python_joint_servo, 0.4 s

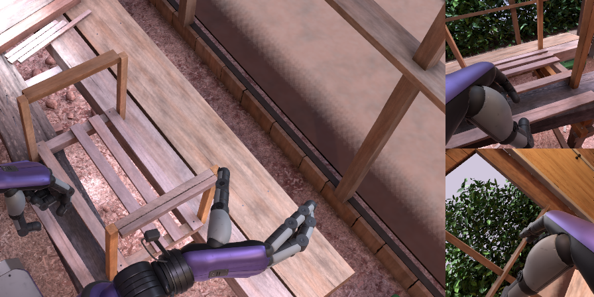R joints 3 -3 7 136 0 -45 85, 763 -370 507, 86 50 0, 50 -86 4, 168, tips 26 -19 216, 37 182 218, 7 183 219, -22 184 213, -49 181 180. L joints 22 40 -82 132 -18 -71 101, 421 44 50, 9 -43 -90, -100 -4 -8, 27, tips 29 -45 196, 29 -119 198, 11 -76 130, -17 -70 115, -38 -68 104. Torso joints 534. Camera 176 -742 1644, 42 37 -83, 79 -59 13
right.servo_j([0.047, -0.048, 0.121, 2.365, 0.005, -0.779, 1.483])
right.gripper.move(0.168)
right.move_thumb(0.026, -0.019, 0.216)
right.move_index(0.037, 0.182, 0.218)
right.move_middle(0.007, 0.183, 0.219)
right.move_ring(-0.022, 0.184, 0.213)
right.move_little(-0.049, 0.181, 0.180)
left.servo_j([0.385, 0.704, -1.426, 2.310, -0.307, -1.234, 1.762])
left.gripper.move(0.027)
left.move_thumb(0.029, -0.045, 0.196)
left.move_index(0.029, -0.119, 0.198)
left.move_middle(0.011, -0.076, 0.130)
left.move_ring(-0.017, -0.070, 0.115)
left.move_little(-0.038, -0.068, 0.104)
torso.move(0.534)

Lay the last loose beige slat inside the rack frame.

right.servo_j([0.047, -0.050, 0.120, 2.366, 0.002, -0.780, 1.483])
right.move_thumb(0.026, -0.018, 0.216)
left.servo_j([0.363, 0.702, -1.419, 2.299, -0.338, -1.222, 1.770])
left.gripper.move(0.026)
left.move_index(0.028, -0.119, 0.198)
left.move_middle(0.011, -0.077, 0.130)
left.move_ring(-0.017, -0.071, 0.116)
left.move_little(-0.038, -0.069, 0.103)
